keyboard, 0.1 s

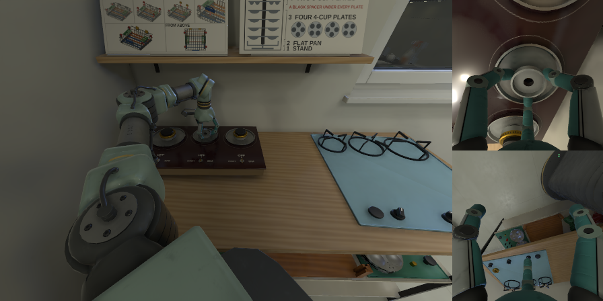R 451 255 -128, 0 100 0, -64 0 77, 142, tips 0 -82 147, 71 41 147, -71 41 147. L -105 464 684, -6 99 8, -64 -10 77, 53, tips 0 36 146, 29 -17 145, -30 -17 145. Base. Head 50 40. Camera 558, 0 65 76, 100 0 0

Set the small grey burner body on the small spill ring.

L> f1 w1 k1 l1 x15
